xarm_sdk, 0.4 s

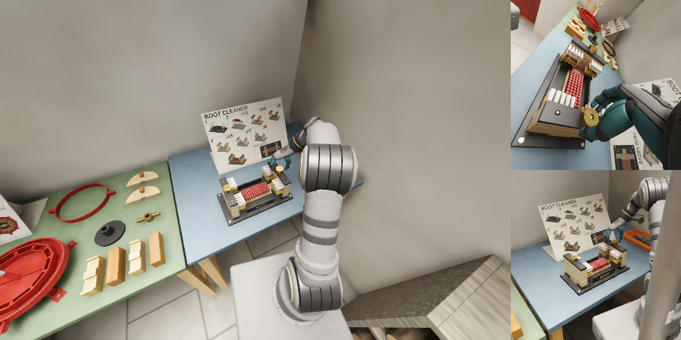R 466 -71 140, 0 -1 -100, 27 96 -1, 39, tips 12 14 105, 20 65 105, 5 65 106. Base. Camera 17 140 658, 66 -16 -74, -23 -97 0
arm.set_servo_cartesian([466.0, -71.5, 140.1, -179.5, 0.3, 164.4])
arm.set_gripper_position(409)
arm.move_thumb(12.5, 13.7, 104.9)
arm.move_index(20.1, 64.8, 105.2)
arm.move_middle(5.1, 65.3, 105.6)
base.move(0.0, 0.0, 0.0)

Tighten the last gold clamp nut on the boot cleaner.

arm.set_servo_cartesian([465.3, -71.3, 139.2, -179.9, 0.0, 225.2])
arm.set_gripper_position(281)
arm.move_thumb(12.5, 19.7, 104.9)
arm.move_index(20.1, 59.8, 105.2)
arm.move_middle(5.1, 59.3, 105.6)
base.move(0.0, 0.2, 0.0)
